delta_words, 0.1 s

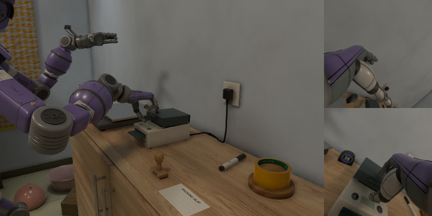R -48 286 976, 38 90 21, 78 -43 45, 30, tips 15 16 125, 15 78 125, 6 44 74, -10 40 66. L -274 -6 1270, 61 8 -79, -79 20 -59, 96, tips 15 12 123, 21 -106 124, 4 -106 125, -13 -107 122. Camera 1200, 0 26 97, 100 1 0

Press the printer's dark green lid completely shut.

R left 6 down 11 near 4 tipaway 0 close 1t500500500i500500500m500500499r500500500 L right 0
